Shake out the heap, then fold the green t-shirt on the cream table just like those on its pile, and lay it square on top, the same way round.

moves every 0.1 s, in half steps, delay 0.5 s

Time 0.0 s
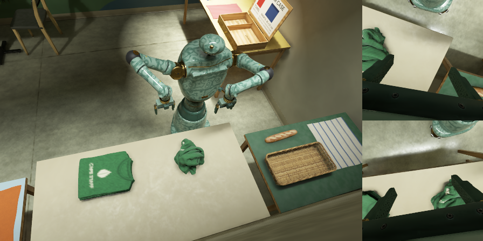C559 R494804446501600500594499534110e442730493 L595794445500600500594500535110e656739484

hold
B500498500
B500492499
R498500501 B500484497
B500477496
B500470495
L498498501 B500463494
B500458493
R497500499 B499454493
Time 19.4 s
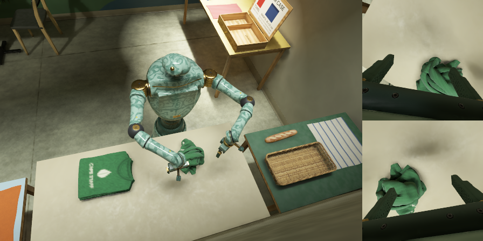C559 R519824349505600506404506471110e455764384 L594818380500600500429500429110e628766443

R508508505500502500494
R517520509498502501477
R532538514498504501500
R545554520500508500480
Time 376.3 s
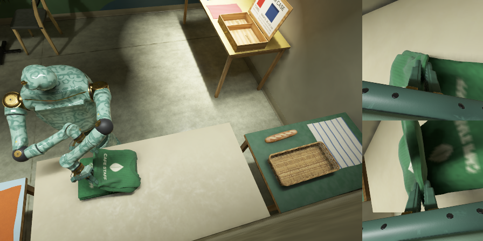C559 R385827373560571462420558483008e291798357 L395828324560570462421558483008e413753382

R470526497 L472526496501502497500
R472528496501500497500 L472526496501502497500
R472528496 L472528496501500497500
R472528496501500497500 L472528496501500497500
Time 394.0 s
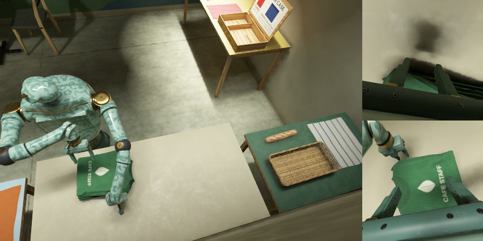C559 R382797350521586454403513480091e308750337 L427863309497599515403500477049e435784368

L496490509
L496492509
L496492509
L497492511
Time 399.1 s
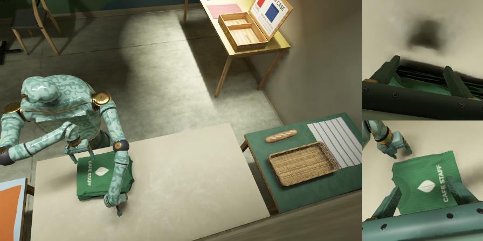C559 R382797350521586454403513480091e308750337 L426860307497599515402500478088e433782367

L497498511
L497496511
L496496512
L497494514
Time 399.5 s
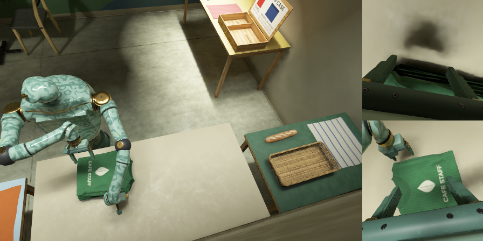C559 R382797350521586454403513480091e308750337 L425861309497599515402500479100e436782368

L498494513
L497494511
L497494511
L496494512
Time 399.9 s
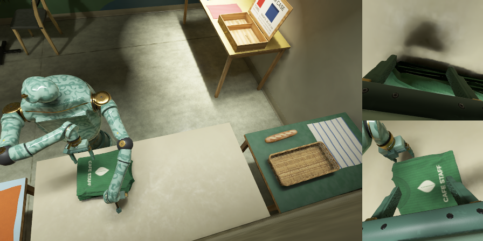C559 R382797350521586454403513480091e308750337 L425860312497599515402500480100e438781370

L497494511
L497494511
L497494511
L496494512
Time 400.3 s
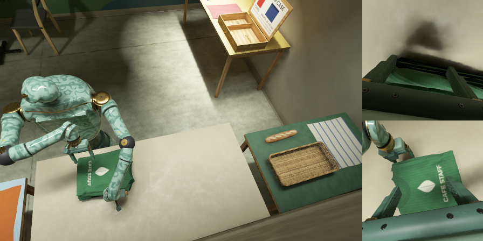C559 R382797350521586454403513480091e308750337 L424859314497599515402500480100e441780371

L496494512
L497496511
L497496511
L496496512
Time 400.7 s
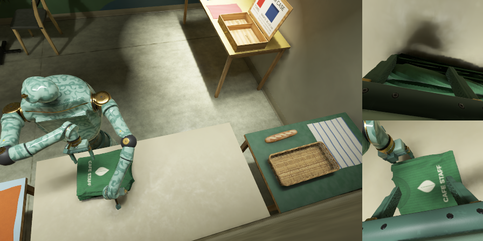C559 R382797350521586454403513480091e308750337 L424858316497599515402500480100e444779373

L496496512
L498498508
L500498507
hold
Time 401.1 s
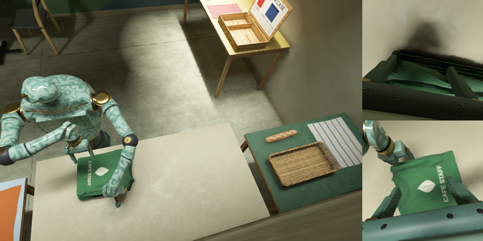C559 R382797350521586454403513480091e308750337 L423857318497599515402500480100e446778374

hold
hold
hold
L500500496
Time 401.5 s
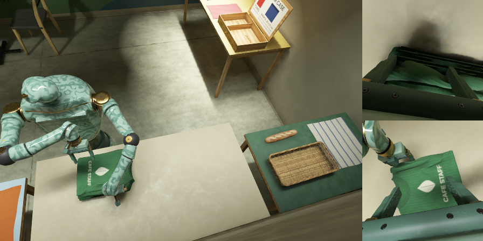C559 R382797350521586454403513480091e308750337 L422857320497599516402500480100e447778375

L502500487
L504498476
L508496467
L508496463497500499500
L509494464496500500500
L509486472492500498500
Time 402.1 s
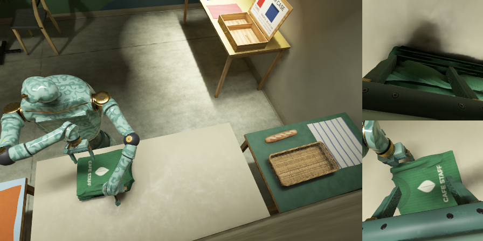C559 R382797350521586454403513480091e308750337 L422857320497599516402500480100e447778375

L506474475487500498500
L507460480486498497500
L506452483486498497500
L503448486487500498500
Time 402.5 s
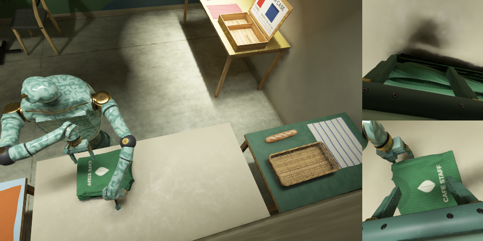C559 R382797350521586454403513480091e308750337 L424857314497599515402500480100e442778372

L502450492490500499500
L500462496495500499500
L501474497496500498500
L500488500497500499500
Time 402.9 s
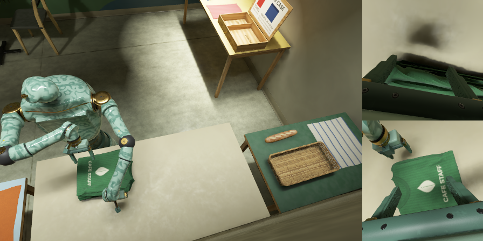C559 R382797350521586454403513480091e308750337 L425852308498600508402500479100e442776371

hold
hold
hold
L498490504
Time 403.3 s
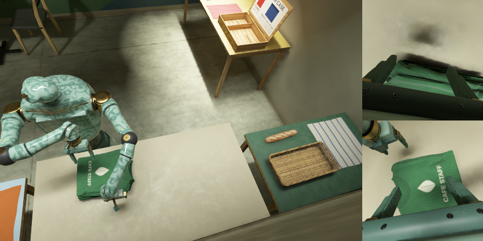C559 R382797350521586454403513480091e308750337 L426842306499600501402500479100e446770373

L496478509497500499500
L494460517495500499500
L494446525492500498500
L490432529490500499500
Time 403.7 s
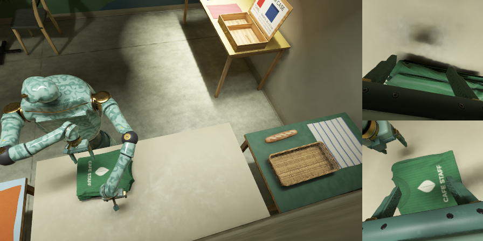C559 R382797350521586454403513480091e308750337 L426841306500600500402500479100e446770374

L488426531489500497500
L489424532491500496500
L489424532492500498500
L490428529492500498500
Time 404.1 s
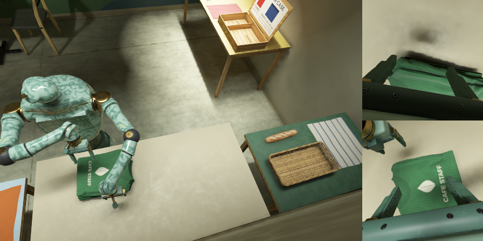C559 R382797350521586454403513480091e308750337 L425835308501600497402500479100e449767376

L490436527492500498500
L492454521495500499500
L497472514
L499486505500500500500
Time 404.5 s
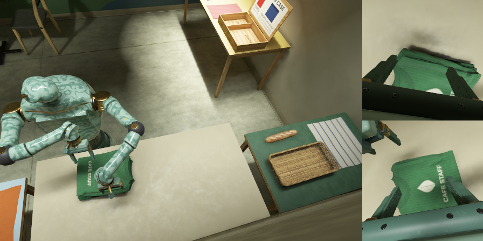C559 R382797350521586454403513480091e308750337 L423820315503599489402500479100e456759383

hold
hold
hold
B496500500
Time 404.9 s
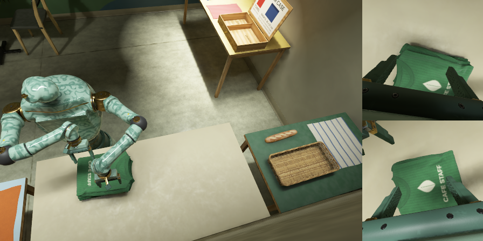C559 R382797350521586454403513480091e308750337 L421808320504598483402500479100e459752388

B484500500
L499498505 B468500500
B455499500
B449499501
B450499501
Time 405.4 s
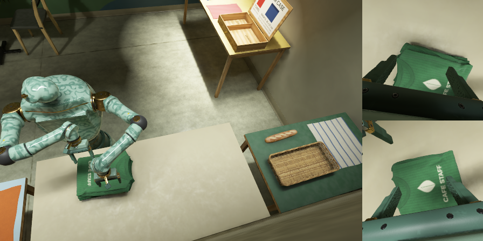C559 R382797350521586454403513480091e308750337 L421807320504599483402500479100e459751389

B459500500
B473500500
hold
hold
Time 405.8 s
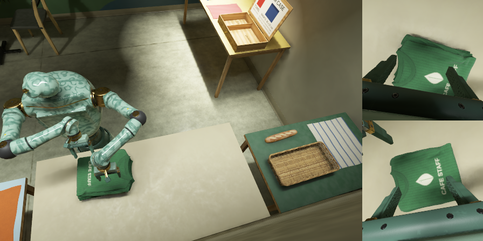C559 R379797361521586454403513480091e305750348 L419807331504599484402500479100e456752401

hold
hold
hold
hold
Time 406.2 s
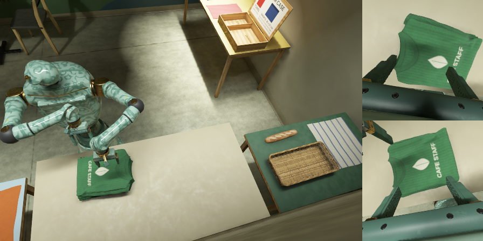C559 R375797379522586454403513480091e302750365 L414807349504598483402500479100e452752417

hold
hold
hold
R497498502 L497500511
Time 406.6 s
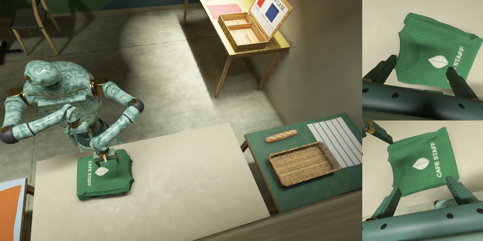C559 R375797378521586454403513480091e301750365 L414807348504599483402500479100e452752418

R492500498 L495502522500500500494
R484500496 L494508541
R477500497 L492512556500498500495
R475498497 L488520570
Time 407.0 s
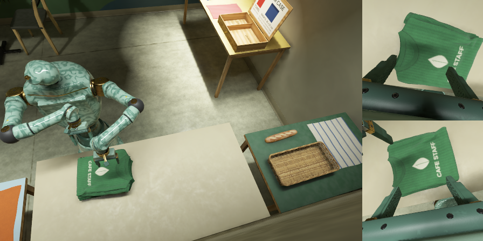C559 R375797378521586454403513480091e301750365 L414807348504599483402500479100e452752418

R471498494 L485524576500498500494
R470498492 L487530575
R473500493 L488534573501500502494
R474500495 L488538570
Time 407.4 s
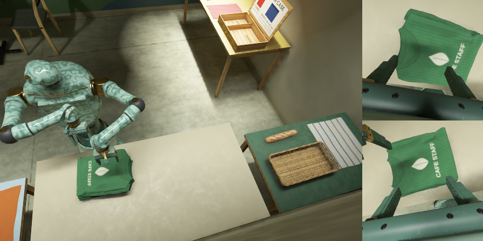C559 R373797378522586454403513480091e300750365 L414808353504598483402500479094e454752420

R474500495 L490540564501498502494
R475500494 L491542559
R475500494 L491544555502498499495
R476500496 L492546549
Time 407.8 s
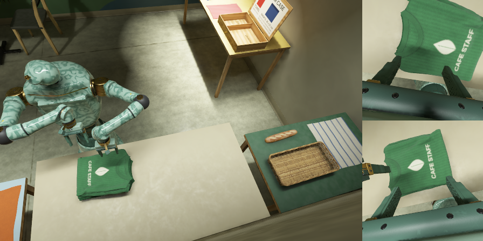C559 R368797376522586454403514480091e294749363 L411813368505598482403500478083e460755428

R478498495 L493550546500498500494
R478498495 L493552544
R479498496e479508496 L494556541501500502495e504522511
R479500496 L497564537
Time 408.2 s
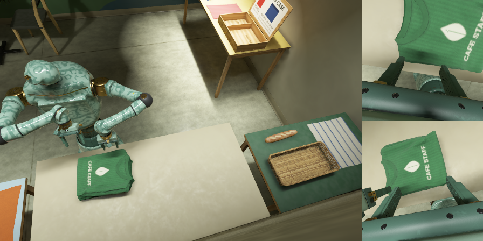C559 R362797375522586454403514480091e289749362 L409822381504598483403500477071e464760435

R481500495 L496570533500500500495
R486500497 L497572525
R492500498 L497570514
L500566507
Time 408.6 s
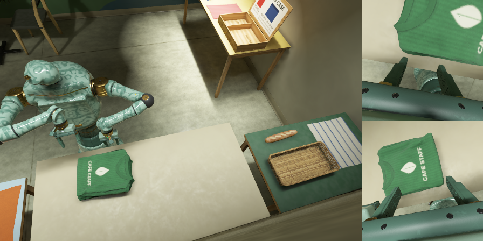C559 R358797374522586454403514480091e284749361 L408831390505598483403500476060e465765438

L499556503
R498498501 L498540501
L500524500
L500510500
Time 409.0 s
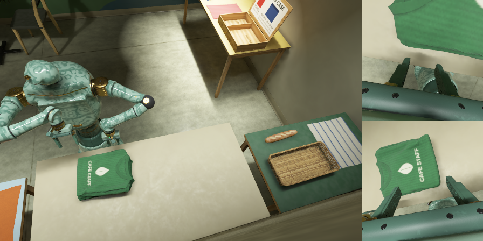C559 R354797373522586454403514480091e280751360 L407847398504598483403500476050e465772439

hold
hold
hold
hold
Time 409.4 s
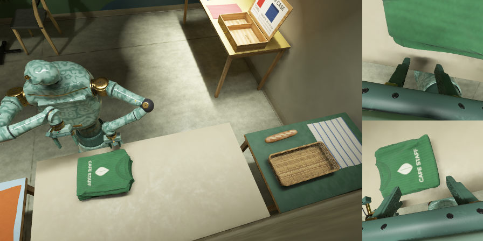C559 R353797372522586454403513480091e279751360 L407859398505598483403500476050e464778437

L502498496
L502498492
L503498489
L503498489e498492492
L503498489
L501498490
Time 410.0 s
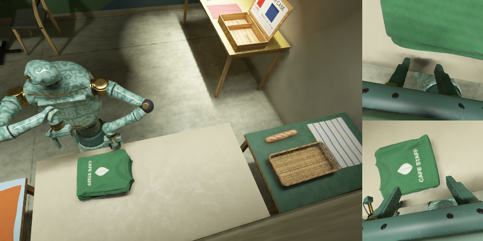C559 R353797373522586454403513480091e279751360 L407861398504598483403500476050e464779437

L501498490
L503496489
L503494489
L504494491
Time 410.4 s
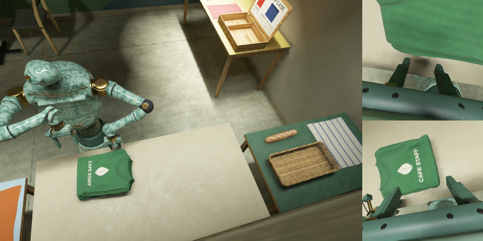C559 R353797372522586454403513480091e279751360 L407860396504598483403500476050e464778436

L504494491
L503494489
L501494490
L502494492
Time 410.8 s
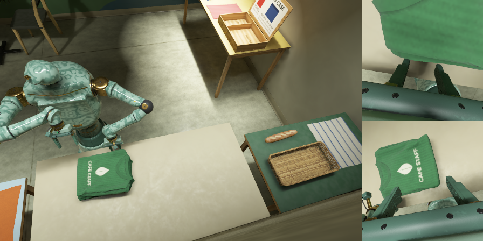C559 R353797372522586454403513480091e279751360 L408860394504598483403500476050e464778435

L502494492
L503494489
L503496489
L503496489
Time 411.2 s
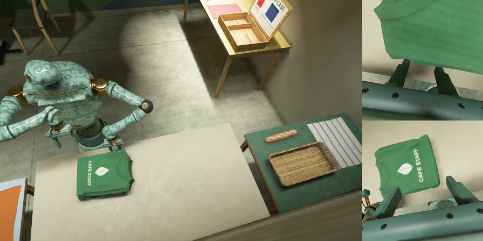C559 R353797373522586454403513480091e279751360 L409859391504598483403500476050e463777435

L501496490
L501496490
L503498489
L504498491
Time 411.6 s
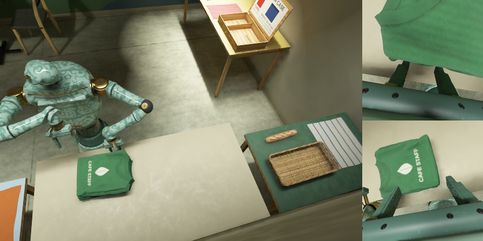C559 R353797373522586454403513480091e279751360 L409858390504598483403500476050e463776434

L501498495
hold
hold
L500500500
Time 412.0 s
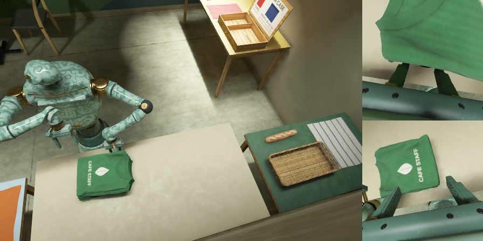C559 R353797373522586454403513480091e279751360 L410857387504598483403500476050e463776434

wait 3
L497498511
L495498522
L490498538
L488496549501502502509
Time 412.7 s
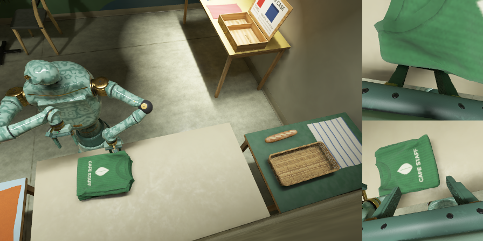C559 R353797373522586454403513480091e279751360 L410857386504598483403500476050e463776433

L488484547
L490470534500500500521
L495448522e507472512
L497430511499500498506
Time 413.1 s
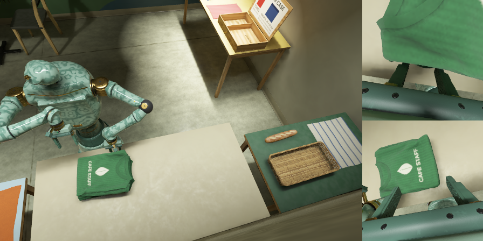C559 R353797372522586454403513480091e279751360 L410857388504598483403500476050e463776434

L501432502496500498500
L501458497
L501484497
hold
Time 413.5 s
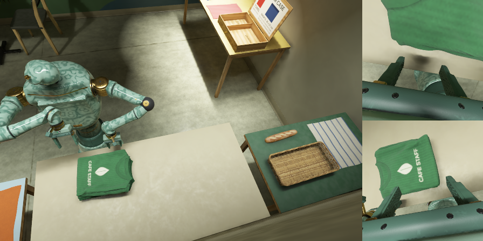C559 R353797373522586454403513480091e279751360 L407852397504598483403500476071e465775438

hold
hold
L503496493499502498532
R500498500500500500508 L508490481497502499529
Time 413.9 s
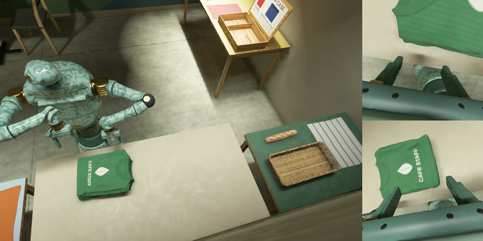C559 R353797373522586454403513480091e279751360 L407841398505598481403500476077e466769441

R500494500 L515482463495502499500
R500492500500500500516 L521474445492502498495
R499492503 L524464434489502497500
R498490501500500500504 L526456431487502498500
R500490500 L524450432488502496500e498474492
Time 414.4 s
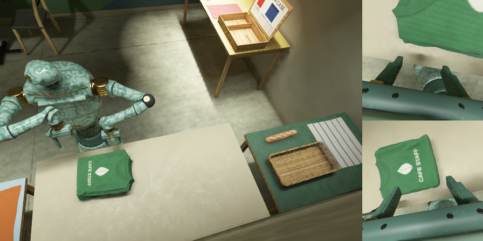C559 R353797373522586454403513480091e279751360 L407841397505598481403500477088e466769441

R500490500 L522446436490502495500e493470485
R500490500 L520442439491502493500
R500488496 L521438441491500493504
R502488492 L520434444493500492500
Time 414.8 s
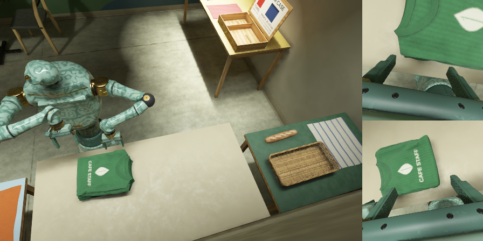C559 R353796372521586454403513480107e279750360 L411836387506597476402500478102e466767440

R502488492 L518430448493500492504
R503488489 L515424451493502492500
R502488487 L513422455493500492500
R502490487 L510426462494500494500
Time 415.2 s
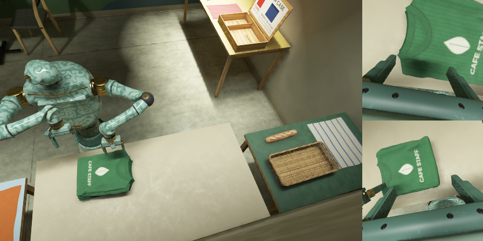C559 R353794372521586454403513480110e279748361 L416825373508595469402502480102e465761438

R501492490 L508434467494500494500
R503494493 L505452478
R502496496 L502468487
L500484496499500498500
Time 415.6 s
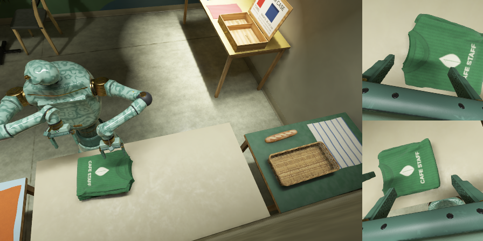C559 R354791370521586454403513480110e278748361 L420810362513592464402506480108e462755434

hold
R498498501
hold
hold
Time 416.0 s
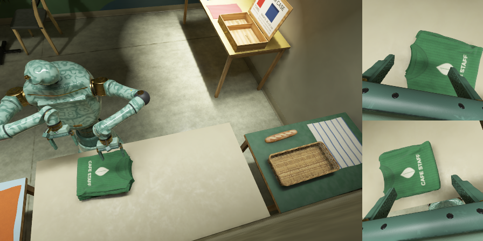C559 R354790368521586454403513480110e278748361 L422797355516591461402508480108e460749431

hold
hold
hold
hold
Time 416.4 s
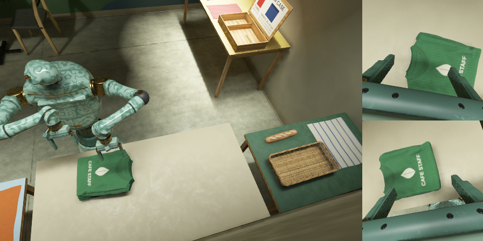C559 R355789368521586454403513480110e278748361 L422794354517590461402509480108e459748431

hold
hold
hold
hold
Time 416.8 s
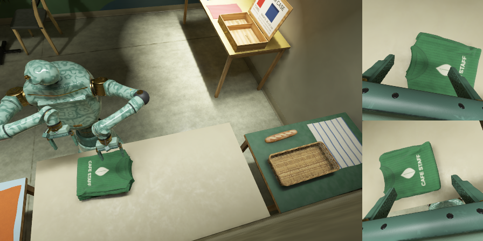C559 R354789368522586454403513480110e278748361 L422795354517590461402509480108e459748431

hold
hold
hold
hold
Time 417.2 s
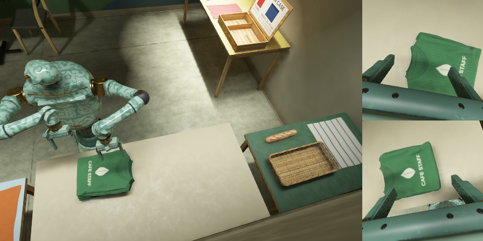C559 R354789368522586454403513480110e278748361 L422795354517590461402509480108e459748431

done
